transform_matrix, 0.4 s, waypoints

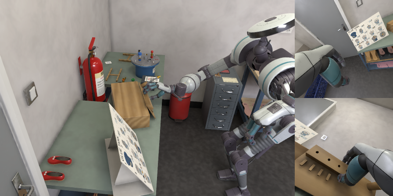R 784 -141 105, 87 11 -48, 48 7 88, 41, tips 23 27 153, 30 88 155, 6 88 155. L 417 593 383, 0 0 -100, -97 -26 0, 40, tips 21 -27 153, 30 -88 155, 6 -88 154. Base. Camera 915 1227 1006, -8 -82 -56, -100 8 3
right matrix: -0.129 0.476 0.870 0.784 0.992 0.066 0.111 -0.141 -0.005 0.877 -0.480 0.105; gripper: 0.041; thumb: 0.023 0.027 0.153; index: 0.030 0.088 0.155; middle: 0.006 0.088 0.155
left matrix: 0.256 -0.967 0.001 0.417 -0.967 -0.256 0.002 0.593 -0.001 -0.002 -1.000 0.383; gripper: 0.040; thumb: 0.021 -0.027 0.153; index: 0.030 -0.088 0.155; middle: 0.006 -0.088 0.154
base: 0.000 0.000 0.000

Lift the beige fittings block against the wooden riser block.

right matrix: -0.146 0.470 0.871 0.785 0.989 0.095 0.114 -0.142 -0.029 0.878 -0.478 0.099; gripper: 0.026; thumb: 0.026 0.067 0.140; index: 0.029 0.062 0.147; middle: 0.007 0.074 0.150
left matrix: 0.261 -0.965 -0.004 0.417 -0.965 -0.261 0.000 0.593 -0.001 0.004 -1.000 0.383; gripper: 0.041; thumb: 0.021 -0.026 0.153
